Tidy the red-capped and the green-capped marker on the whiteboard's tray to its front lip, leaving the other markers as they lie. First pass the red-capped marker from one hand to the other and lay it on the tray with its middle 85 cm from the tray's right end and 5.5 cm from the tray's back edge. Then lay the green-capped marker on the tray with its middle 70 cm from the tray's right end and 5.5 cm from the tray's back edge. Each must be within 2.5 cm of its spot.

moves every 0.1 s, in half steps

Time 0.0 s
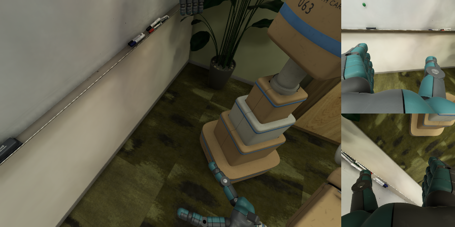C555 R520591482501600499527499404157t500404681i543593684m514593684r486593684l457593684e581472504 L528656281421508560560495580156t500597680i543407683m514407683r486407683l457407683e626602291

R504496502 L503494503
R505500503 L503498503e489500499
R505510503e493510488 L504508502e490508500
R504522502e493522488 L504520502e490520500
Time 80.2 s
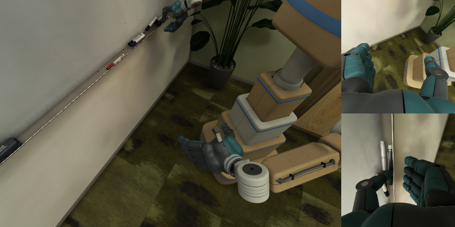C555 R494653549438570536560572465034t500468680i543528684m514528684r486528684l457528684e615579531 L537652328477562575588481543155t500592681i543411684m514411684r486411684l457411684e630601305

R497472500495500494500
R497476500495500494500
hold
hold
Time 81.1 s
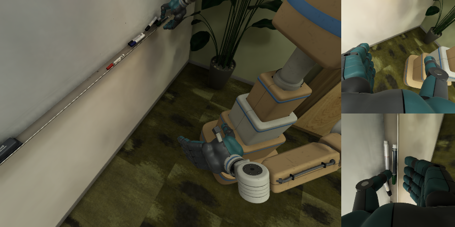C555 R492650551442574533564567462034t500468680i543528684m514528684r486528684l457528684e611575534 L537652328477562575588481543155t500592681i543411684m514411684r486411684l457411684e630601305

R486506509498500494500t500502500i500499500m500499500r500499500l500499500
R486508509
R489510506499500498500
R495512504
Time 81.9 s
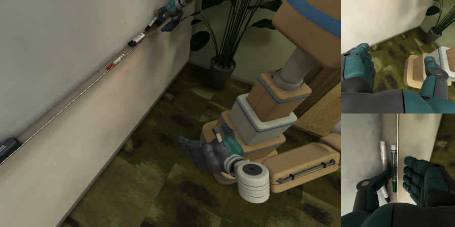C555 R488656553444576532566564462032t500470680i543527684m514527684r486527684l457527684e606579530 L537652328477562575588481543155t500592681i543411684m514411684r486411684l457411684e630601305

hold
hold
hold
R506494498
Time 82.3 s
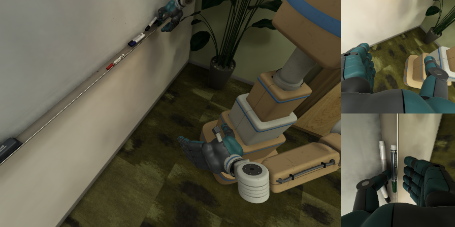C555 R488656553444576532566564462032t500469680i543527684m514527684r486527684l457527684e606579530 L537652328477562575588481543155t500592681i543411684m514411684r486411684l457411684e630601305

R507490496t500504499i500498500m500498500r500498500l500498500
R509486495t500509498i500496499m500496499r500496499l500496499
R511484494t500514495i500494498m500494498r500494498l500494498
R511484494t500519493i500493498m500493498r500493498l500493498
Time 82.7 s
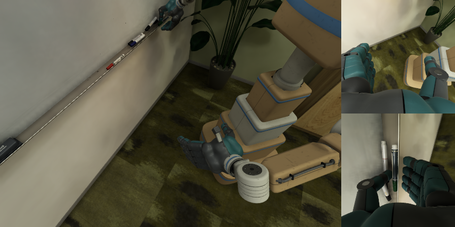C555 R489654552444576532566565462027t500471680i543524683m514524683r486524683l457524683e607578531 L537652328477562575588481543155t500592681i543411684m514411684r486411684l457411684e630601305

R511486494
R512488493t500517494i500496499m500496499r500496499l500496499
R513490494t500514495i500498499m500498499r500498499l500498499
R512494495
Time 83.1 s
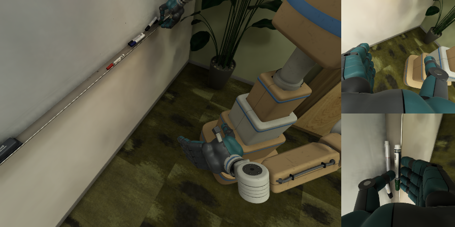C555 R490650552443576532566565462013t500480677i543518681m514518681r486518681l457518681e608575533 L537652328477562575588481543155t500592681i543411684m514411684r486411684l457411684e630601305

R511498494t500512495
R509500495t500514495i500496499m500496499r500495499l500495499
R507500496
R507498496i500495499m500495499r500494499l500494499
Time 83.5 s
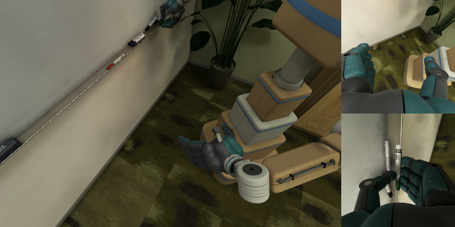C555 R491649551444576532566565462010t500483676i543518681m514518681r486518681l457518681e609575533 L537652328477562575588481543155t500592681i543411684m514411684r486411684l457411684e630601305

R511492494i500495499m500495499
R511484488500502500500m500494498r500493498l500493498
R509474480503500503500t500512496i500493498m500493498
R505470465505500509500
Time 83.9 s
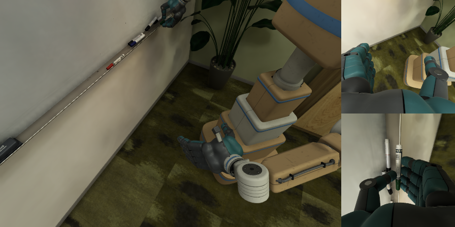C555 R492646548443575533565566462010t500483676i543518682m514518682r486518682l457518682e611574535 L537652328477562575588481543155t500592681i543411684m514411684r486411684l457411684e630601305

R503472453509500514500
R501478455507500512500
R502482465506500511500
R502488480
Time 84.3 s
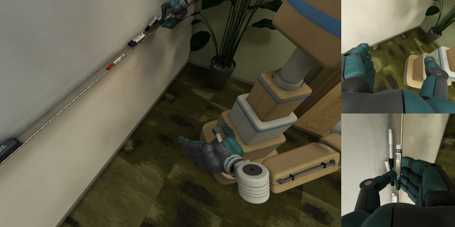C555 R492642540437568537559573465010t500483676i543518682m514518682r486518682l457518682e614577533 L537652327477562575588480543155t500592681i543411684m514411684r486411684l457411684e630601305

R504494492
R502496499
hold
R500494497
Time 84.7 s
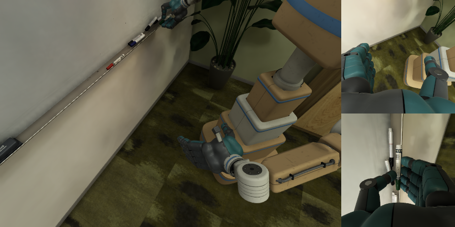C555 R492642540437568537559573465010t500483676i543518682m514518682r486518682l457518682e614578532 L537652328477562575588481543155t500592681i543411684m514411684r486411684l457411684e630601305

R492494491
R479492481499500498500
R460490468496500495500
R445488455496500493500
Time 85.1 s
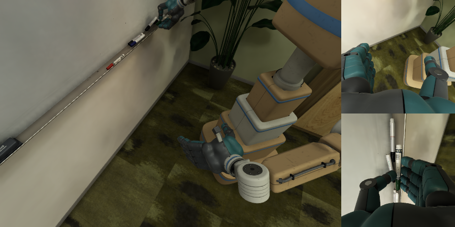C555 R485641535438570535561571464010t500483676i543518682m514518682r486518682l457518682e609580529 L537652328477562575588481543155t500592681i543411684m514411684r486411684l457411684e630601305

R439488442496500493500
R440490430495500494500
R445492421496500495500
R448492416496500495500
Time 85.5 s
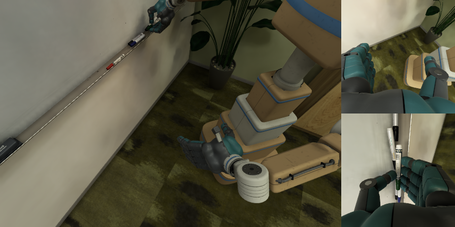C555 R472640520442574533564567462010t500483676i543518682m514518682r486518682l457518682e595588518 L537652328477562575588481543155t500592681i543411684m514411684r486411684l457411684e630601305

R452494410497500497500
R452496407497500497500
R452498407499500496500
R450496409497500497500
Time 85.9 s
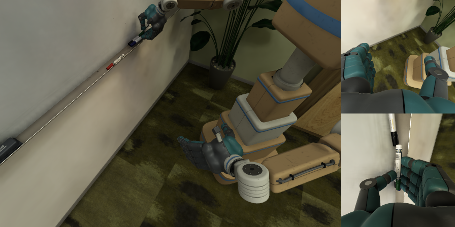C555 R461640500444576532566564462010t500483676i543518682m514518682r486518682l457518682e582593501 L537652327477562575588481544155t500592681i543411684m514411684r486411684l457411684e630601305

R455496410496500495500t500512496m500492497r500492497l500492497
R462496417495500494500
R469496425494500489500
R475500432493500488500
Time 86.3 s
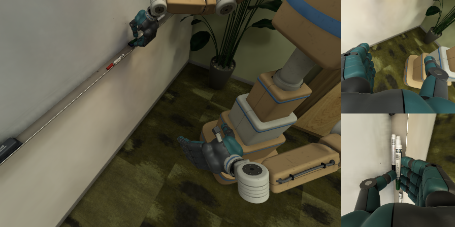C555 R452640483449581529570559459010t500482677i543518682m514518682r486518682l457518682e569593485 L537652327477562575588481543155t500592681i543411684m514411684r486411684l457411684e630602305

R479500437493500488500
R485502445493500488500
R488498458494500492500
R496498473495500494500
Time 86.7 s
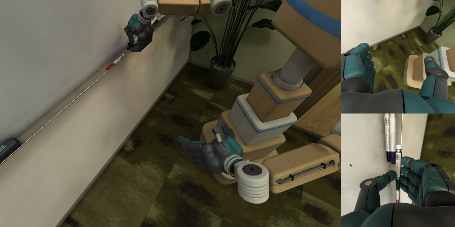C555 R448641473455586526574552457010t500482677i543518682m514518682r486518682l457518682e560588476 L537652327477562575588481543155t500592681i543411684m514411684r486411684l457411684e631602305

R500496487
hold
hold
hold
hold
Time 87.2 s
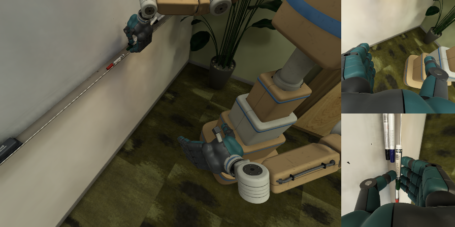C555 R448641471457587525575550457010t500482677i543518682m514518682r486518682l457518682e559587475 L537652327477562575588481543155t500592681i543411684m514411684r486411684l457411684e631602305

hold
R503496503
hold
hold
hold
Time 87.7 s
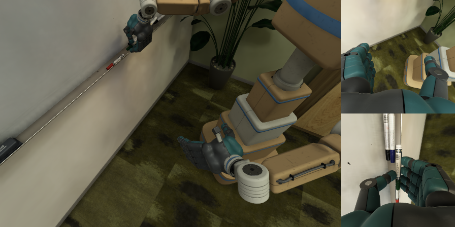C555 R448641471457587525575550457010t500482677i543518682m514518682r486518682l457518682e559587475 L537652327477562575588481543155t500592681i543411684m514411684r486411684l457411684e631602305

R498500501497500497500
R495506504496500495500i500493497r500492497l500492497
R491510505496500493500
R491514505495500491500
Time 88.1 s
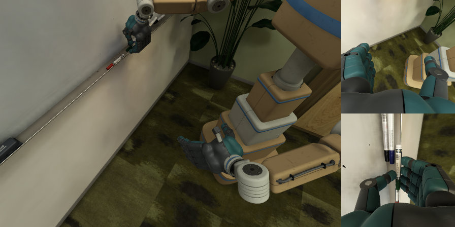C555 R446644472461589523577545456010t500482677i543518682m514518682r486518682l457518682e556584474 L537652327477562575588481543155t500592681i543411684m514411684r486411684l457411684e631602305

R493510504
R498510504
R500510503
R500508503
